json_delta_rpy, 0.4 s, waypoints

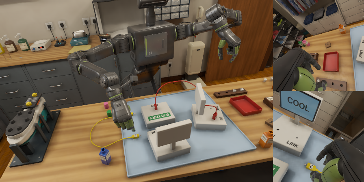R 563 -325 74, 4 25 -97, 99 -15 1, 16, tips 15 25 124, 15 69 125, 6 43 74, -10 40 66, -21 39 59. L 488 203 239, 0 0 -100, -93 -38 0, 17, tips 15 -25 124, 15 -69 125, 6 -43 74, -10 -40 66, -22 -39 59. Base. Camera 1064 -431 612, -79 22 -57, 33 94 -9

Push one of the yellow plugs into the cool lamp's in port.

{"right": {"position": {"x": 11.4, "y": -3.7, "z": -29.2}, "rotation": {"roll": 1.5, "pitch": 0.0, "yaw": 0.9}, "grip": 0.18, "thumb": {"thumb_x": 0.5, "thumb_y": -0.7, "thumb_z": -0.1}, "index": {"index_x": -0.5, "index_y": 0.0, "index_z": 0.0}, "middle": {"middle_x": -0.1, "middle_y": 0.2, "middle_z": 0.3}, "ring": {"ring_x": 0.0, "ring_y": 0.1, "ring_z": -0.7}, "little": {"little_x": -0.2, "little_y": -0.4, "little_z": -1.1}}, "left": {"position": {"x": -1.1, "y": -0.8, "z": 0.6}, "rotation": {"roll": -0.3, "pitch": 0.0, "yaw": 0.1}, "grip": 0.18, "thumb": {"thumb_x": 0.2, "thumb_y": 0.6, "thumb_z": 0.0}, "index": {"index_x": 0.6, "index_y": -0.4, "index_z": -0.2}, "middle": {"middle_x": -0.1, "middle_y": -0.1, "middle_z": 0.3}, "ring": {"ring_x": 0.0, "ring_y": -0.2, "ring_z": -0.4}, "little": {"little_x": 0.6, "little_y": -0.1, "little_z": -0.5}}, "base": {"forward": -0.6, "left": 0.7, "turn_left": 0.0}}
